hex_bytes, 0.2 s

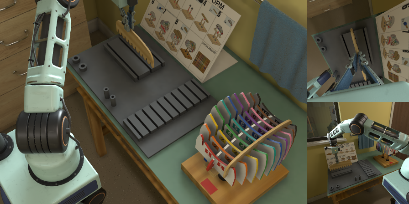R -108 1031 1154, 0 100 0, 81 0 58, 5. Base. Camera 1195, -1 80 61, 100 1 0

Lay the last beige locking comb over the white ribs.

7018085F18047F08B3FFF800800800
